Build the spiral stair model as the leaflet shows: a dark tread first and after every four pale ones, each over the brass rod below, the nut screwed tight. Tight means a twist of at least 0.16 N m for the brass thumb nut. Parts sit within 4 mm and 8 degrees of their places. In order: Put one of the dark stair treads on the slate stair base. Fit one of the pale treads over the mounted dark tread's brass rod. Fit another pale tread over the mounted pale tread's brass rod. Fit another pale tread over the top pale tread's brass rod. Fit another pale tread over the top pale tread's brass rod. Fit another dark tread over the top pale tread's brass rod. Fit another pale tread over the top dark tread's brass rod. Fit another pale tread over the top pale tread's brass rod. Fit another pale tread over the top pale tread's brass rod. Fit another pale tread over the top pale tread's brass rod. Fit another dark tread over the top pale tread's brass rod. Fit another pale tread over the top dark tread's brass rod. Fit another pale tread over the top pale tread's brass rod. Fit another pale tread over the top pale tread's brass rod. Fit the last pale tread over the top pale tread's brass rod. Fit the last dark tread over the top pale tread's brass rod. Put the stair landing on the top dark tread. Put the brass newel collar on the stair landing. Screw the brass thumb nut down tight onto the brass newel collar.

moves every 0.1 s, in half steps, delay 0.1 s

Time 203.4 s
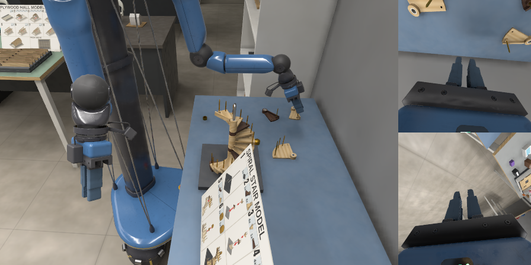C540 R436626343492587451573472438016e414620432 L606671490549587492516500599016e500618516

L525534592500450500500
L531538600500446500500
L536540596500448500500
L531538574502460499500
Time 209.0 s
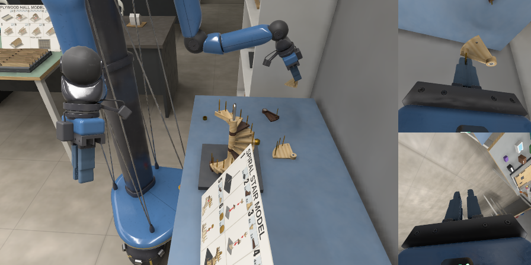C540 R436611343492587451573471438016e414605432 L597638502550586494512499599003e490605519

L416452439501548502500
L414456440501550502500
L412458439498550501500
L409460438498548501500
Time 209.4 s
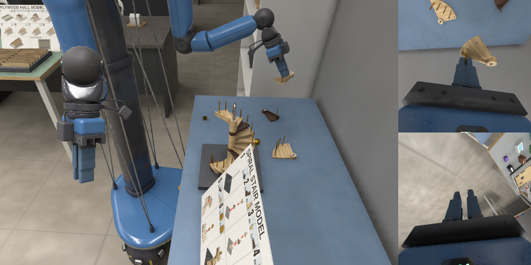C540 R436611343492587451573471438016e414605432 L579628488544587477548499588003e479605521

L407464438499548503500
L403470440499550503500
L403472440498550501500
L402474441500550500500
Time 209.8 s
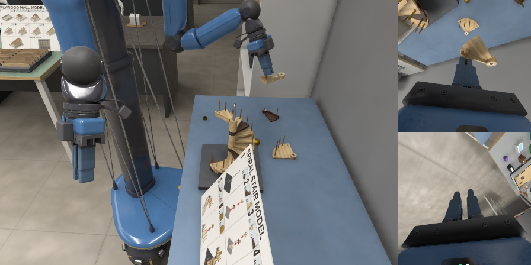C540 R436611343492587451573471438016e414605432 L558620475532587463576500565003e472605525

L400478442500548500500
L398482442498548501500
L398484442498550501500
L397488445498548501500
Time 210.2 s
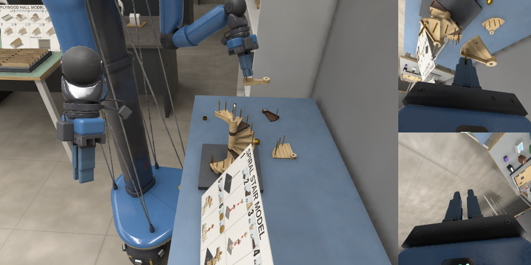C540 R436611343492587451573471438016e414605432 L535616462517587454594499534003e468604530

L397492445499548503500
L395496446499548503500
L399498449498546501500
L416502458498532501500
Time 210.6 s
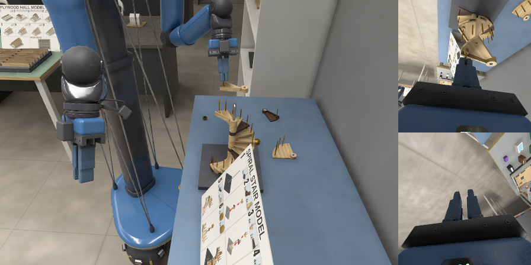C540 R436611343492587451573471438016e414605432 L513614451500587451600499498003e471604534

L440506468499516503500
L468504481
hold
L500500500500500500500
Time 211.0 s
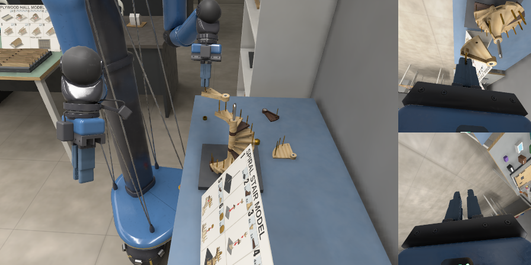C540 R436611343492587451573471438016e414605432 L502615445494587451599500487003e473604535

hold
L502500499
L516500497
L531500495
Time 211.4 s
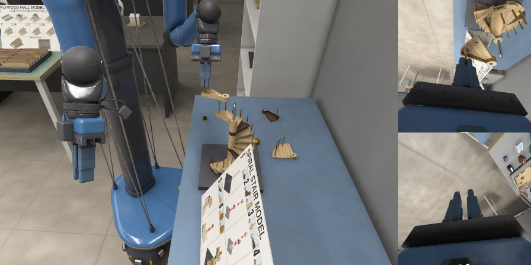C540 R436611343492587451573471438016e414605432 L503615445494587451599500487003e473604534

L534502494
L530506493
L520506496
L511506500
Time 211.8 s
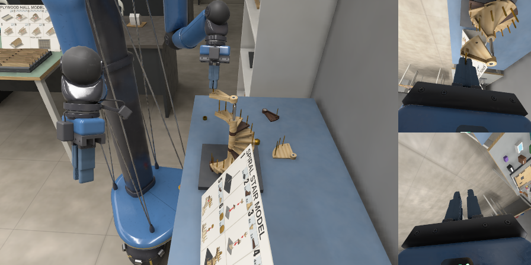C540 R436611343492587451573471438016e414605432 L510616443494587451599500487003e474605530

L503508501
L500512500
L500514500
L500514500
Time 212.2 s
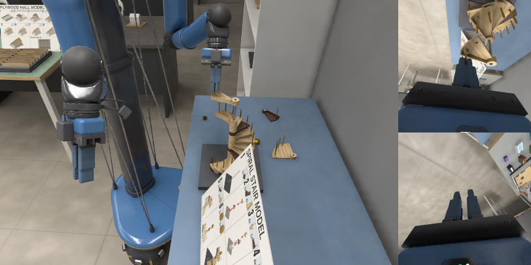C540 R436611343492587451573471438016e414605432 L510619443494587451599500487003e474605530

L500508500
hold
hold
L500504500
L500512500
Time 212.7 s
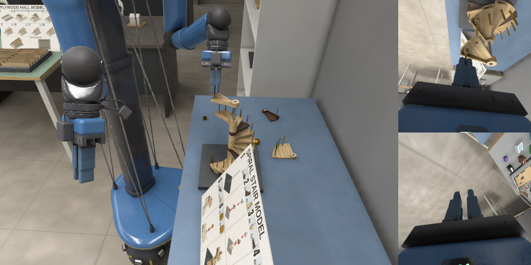C540 R436611343492587451573471438016e414605432 L510620443494587451599500487003e473604531

L500516500
L500520500
L500530500
L501540502500502500500
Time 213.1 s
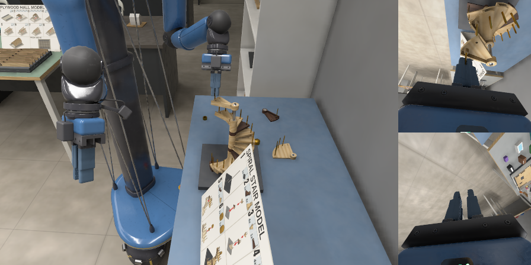C540 R436611343492587451573471438016e414605432 L510624443494587451599500487003e472604533

L501542502
L501540502
L500528500
L500516500
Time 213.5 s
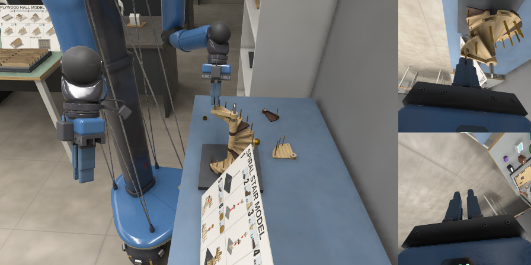C540 R436611343492587451573471438016e414605432 L510633444493587451599500486003e470604535

L500508500
hold
L500500500500502500500
hold
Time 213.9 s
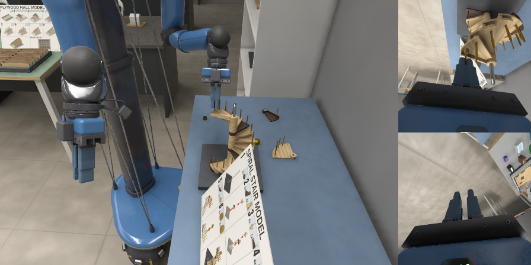C540 R436611343492587451573471438016e414605432 L510635443493587451599500486003e470604536

L500500500
L500500500500500500513
hold
hold
hold
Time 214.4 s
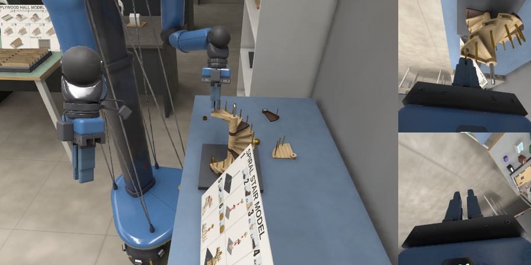C540 R436611343492587451573471438016e414605432 L510635444493587451599499485012e470604536

L500496500
L500478500
L500456500
L501438502500496500500
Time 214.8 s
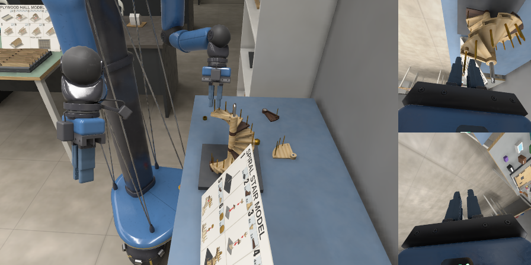C540 R436611343492587451573471438016e414605432 L510632444493587451599500485016e471604535

L508436508500488500500
L532462523500468500500
L558496542500448500500
L570516554500440500500
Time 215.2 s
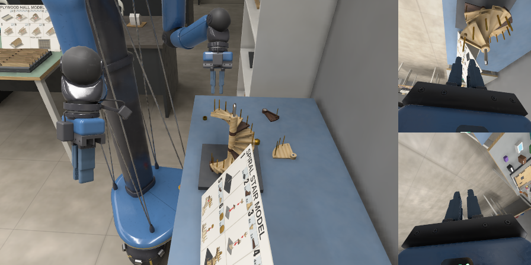C540 R436611343492587451573471438016e414605432 L516621447502587450600499503016e469604535

L575526561500442500500
L577534564500444500500
L577540564499444498500
L576542563499444498500
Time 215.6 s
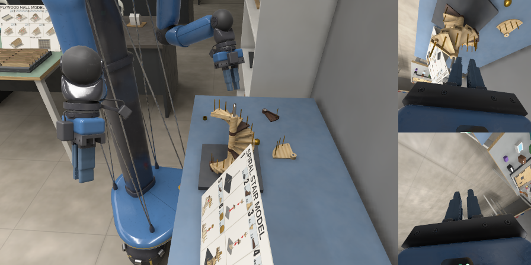C540 R436610343492587451573471438016e414605432 L532627461523587455589500546016e461602537

L574544563500444500500
L575548565502444499500
L572550564501446497500
L570550565501446497500
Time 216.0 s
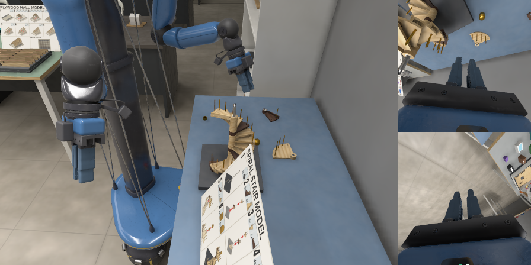C540 R436611343492587451573471438016e414605432 L549638475539586468562500578016e459602534

L569552566502444499500
L565556563500444500500
L564556561500444500500
L562558562502444499500
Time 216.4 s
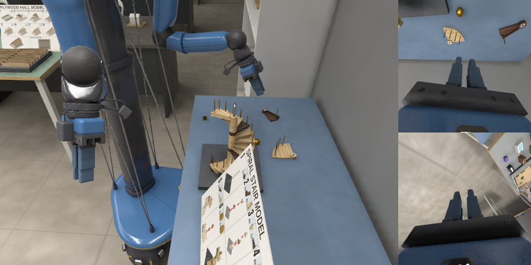C540 R436611343492587451573471438016e414605432 L563649489548586487525501597016e463603528

L561560563502444499500
L555562561500444500500
L552562558500442500500
L551564556502442499500
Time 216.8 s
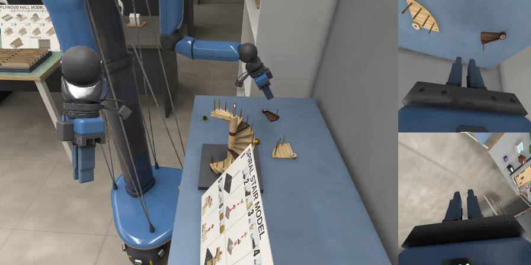C540 R436611343492587451573471438016e414605432 L576663502549587508482501598016e474605523

L548566553502442499500
L542566551500440500500
L535562546500440500500
L526550534500452500500
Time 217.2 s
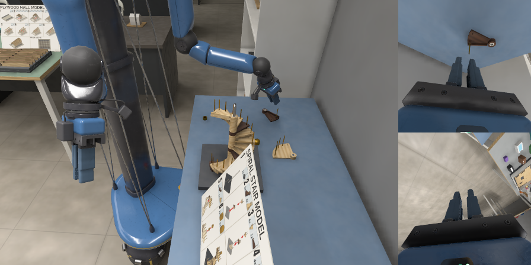C540 R436611343492587451573471438016e414605432 L586677514541587529441501580016e491605518

L514534522501468502500
L505518511501484502500
hold
hold
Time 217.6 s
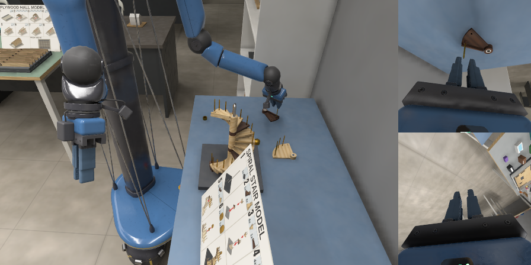C540 R436611343492587451573471438016e414605432 L589684518533587538425500566016e498603516

hold
L505508502
L512522508
L517540514
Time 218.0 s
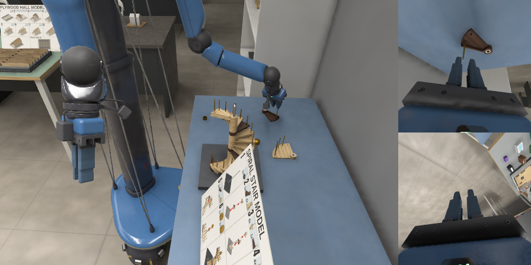C540 R436611343492587451573471438016e414605432 L590685519533587537425500566016e500603516

L519554518
L515544515
L509528509
L504512505499500498500
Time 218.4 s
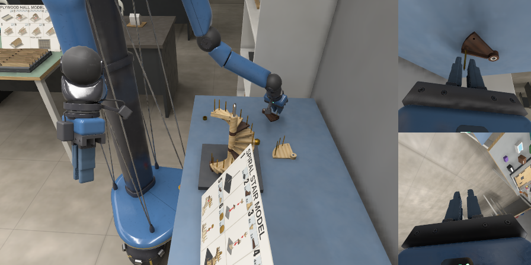C540 R436611343492587451573471438016e414605432 L594695522533587538425500566016e510600514

hold
hold
hold
L500500500500500500484
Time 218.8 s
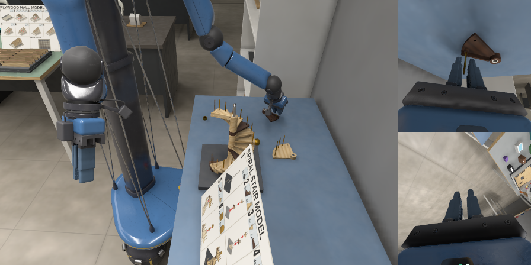C540 R436611343492587451573471438016e414605432 L594696522534586537425500566016e510600515

hold
hold
hold
hold
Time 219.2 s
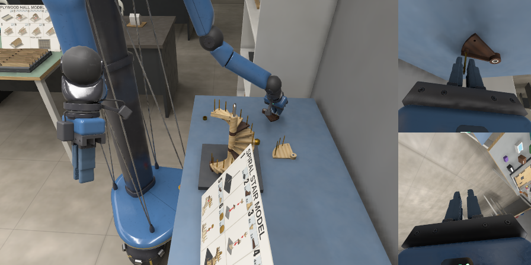C540 R436611343492587451573471438016e414605432 L594696522534586537425500566003e510600515

hold
L500496500
L500484500
L500468500
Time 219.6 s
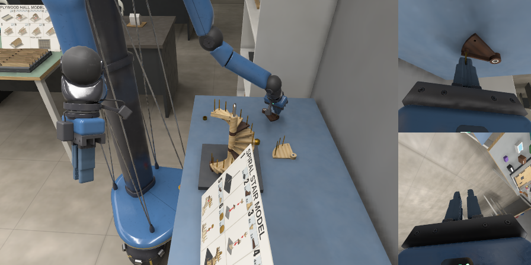C540 R436611343492587451573471438016e414605432 L594694522534587537425500566003e508601515

L498444501
L498426501
L498436501
L501458502
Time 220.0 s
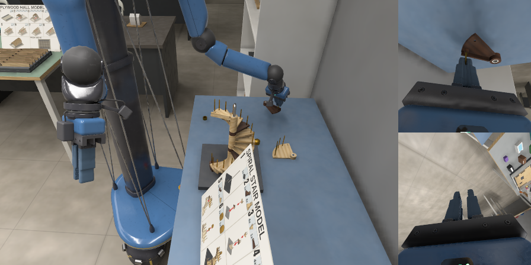C540 R436611343492587451573471438016e414605432 L594681522534587537425501566003e501603517

L503480501
hold
L500500500
hold
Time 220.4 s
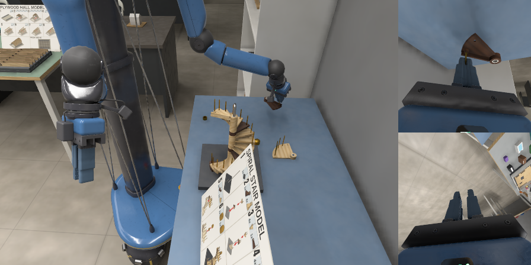C540 R436611343492587451573472438016e414605432 L594678522534586537425500566003e500603517

L497496499
L498476495
L496450486500502500500
L490424467500512500500
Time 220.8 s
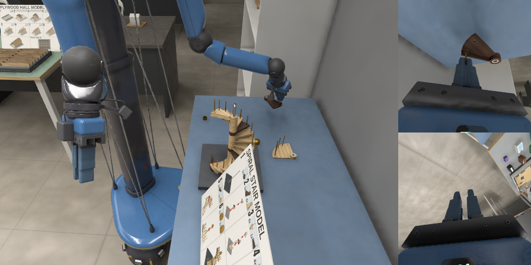C540 R436611343492587451573471438016e414605432 L594673521534587537426501567003e498603517

L483408451500524500500
L478408440501536502500
L473416433501544502500
L467422431500548500500
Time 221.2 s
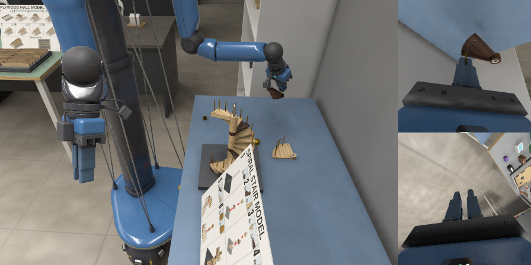C540 R436611343492587451573471438016e414605432 L589653508542587527445500584003e489605518

L466426432500550500500
L460432430500552500500
L455436428500554500500
L451440428501554502500
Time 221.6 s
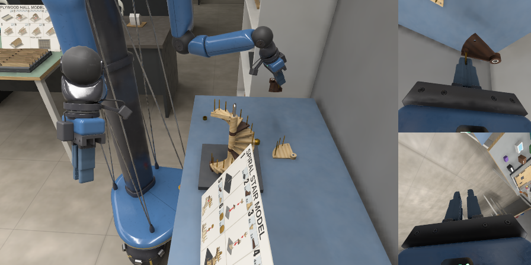C540 R436611343492587451573471438016e414605432 L580637492550586509482500598003e481605521

L449444429501556502500
L444448428500556500500
L440452428498556501500
L434458431498558501500
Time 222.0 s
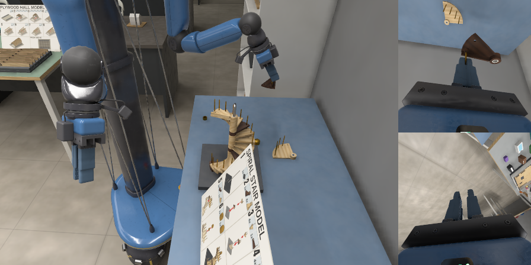C540 R436611343492587451573471438016e414605432 L567625477549587488524500597003e476605523

L431460434500558500500
L427464434500558500500
L424468433499558503500
L422472436499556503500
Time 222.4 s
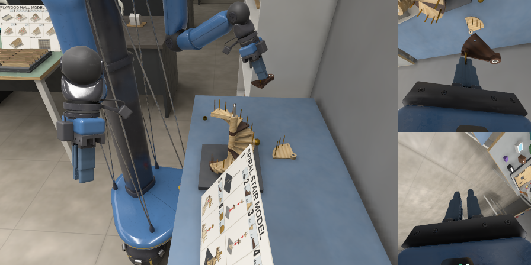C540 R436611343492587451573471438016e414605432 L551617462539587469563500578003e475605526

L416476439498556501500
L411482441500558500500
L408486445500556500500
L404490446498554501500
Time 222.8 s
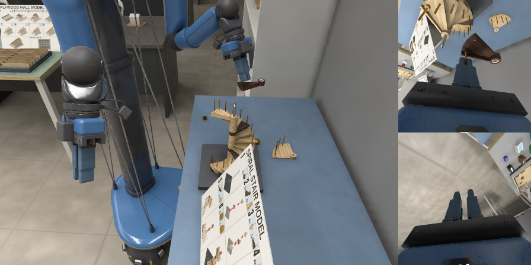C540 R436611343492587451573471438016e414605432 L529612448521587454591499541003e475605527

L401496450499554503500
L397502454499548503500
L397506456498540501500
L415510466500524500500
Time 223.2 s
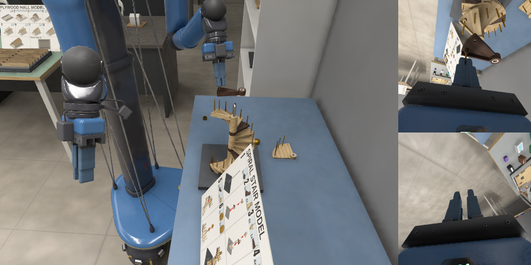C540 R436611343492587451573471438016e414605432 L509613439506586450599500511003e476605529

L440512478
L469510490
L489504496
hold
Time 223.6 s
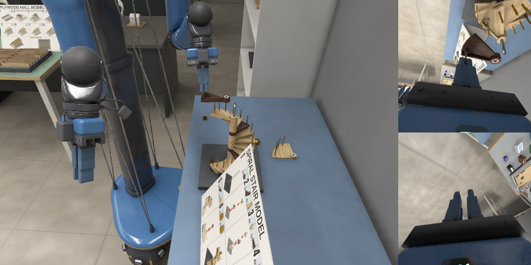C540 R436611343492587451573471438016e414605432 L501615436504587450600500508003e477605530

hold
L515500500
L529500502
L532502503
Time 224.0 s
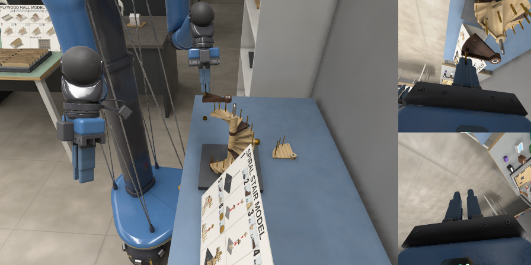C540 R436611343492587451573471438016e414605432 L504615436504587450600500508003e477605529

L527506501
L518506501
L512508501
L505510502
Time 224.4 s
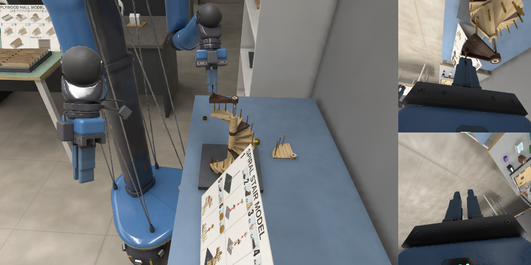C540 R436611343492587451573471438016e414605432 L509616436504587450600500508003e477605529

L500512500
L500514500
L500516500
L498512501
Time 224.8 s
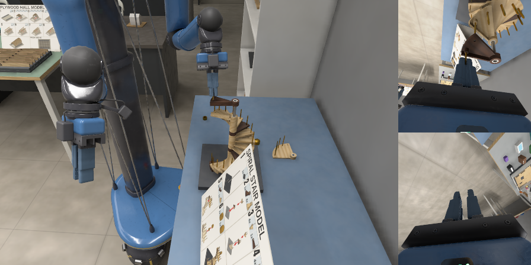C540 R436611343492587451573471438016e414605432 L509620437504587450600500508003e476605530

hold
hold
L500498500
L500502500
L500520500500502500500
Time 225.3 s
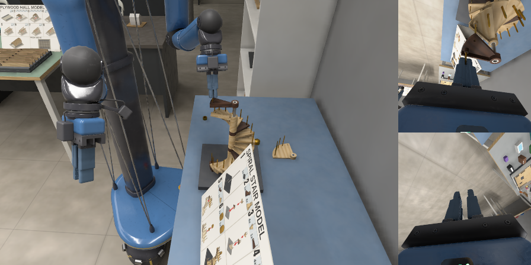C540 R436611343492587451573471438016e414605432 L509620436504587450600500508003e476605531

L501536502
L501540502
L500536500
L500526500
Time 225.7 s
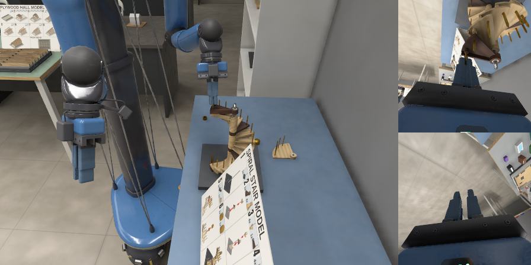C540 R436611343492587451573471438016e414605432 L509629437504587450600500507003e474604534

L500514500
hold
L500500500
hold
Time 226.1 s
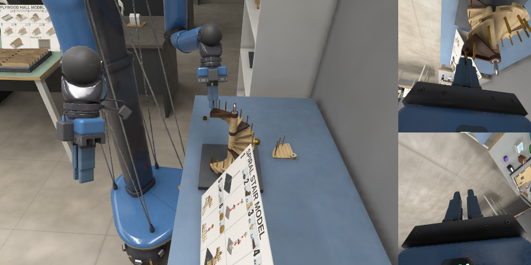C540 R436611343492587451573471438016e414605432 L509631437504587450600500507003e474604534

hold
L500500500500500500513
hold
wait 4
L500486500
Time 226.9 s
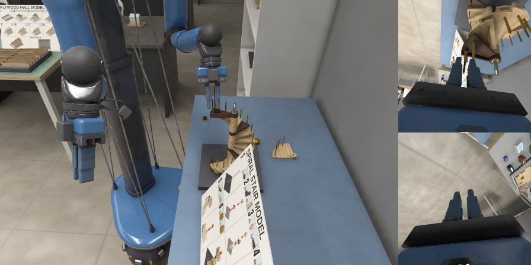C540 R436611343492587451573471438016e414605432 L509631437504587450600500507016e474604534

L500466500
L501444502
L506426504
L531444515505498502500
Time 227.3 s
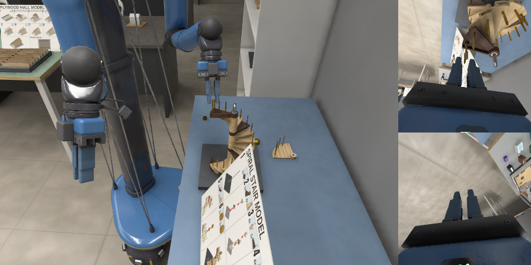C540 R436611343492587451573471438016e414605432 L509621437504587450600500507016e476605530

L573488531512494501500
L598528540512494501500
L603554540512494501500
L598568540511494500500
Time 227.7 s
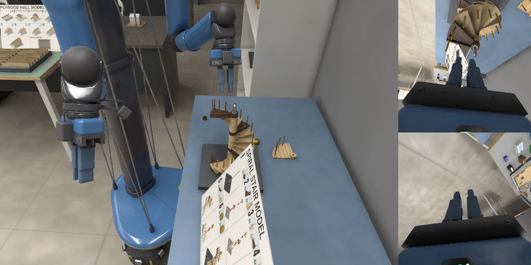C540 R436611343492587451573471438016e414605432 L525621444504590456599501510016e478605523

L594574535509494500500
L590580530509494500500
L586584527510494498500
L584588526511494500500
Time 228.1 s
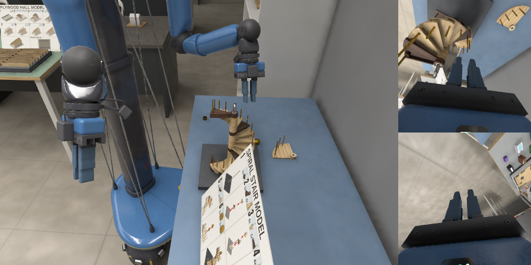C540 R436611343492587451573471438016e414605432 L546637451505593463599501514016e483605519

L582592523509494500500
L578596518508496499500
L572600514508496499500
L566604510509494500500
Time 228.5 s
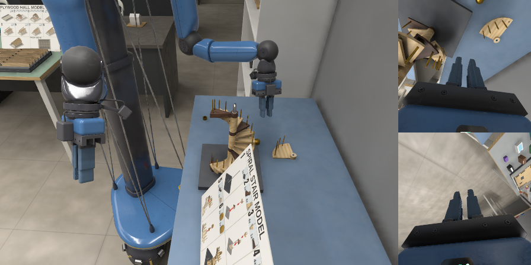C540 R436611343492587451573471438016e414605432 L564658455505595469598500518016e493604513

L557610505507494501500
L541600499506496499500
L522578495
L508548494504498498500
